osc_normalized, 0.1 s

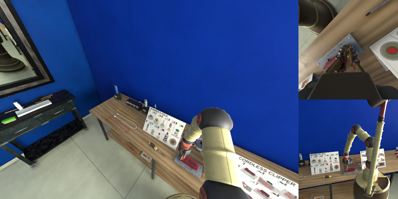R 442 -172 70, -1 0 -100, 99 14 -1, 8. Base. Camera 63 176 1014, 80 -13 -59, -16 -99 0

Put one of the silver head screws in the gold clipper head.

[0.008, 0.002, 0.000, -0.011, 0.003, -0.350, 1.00, 0.000, 0.000, 0.000]
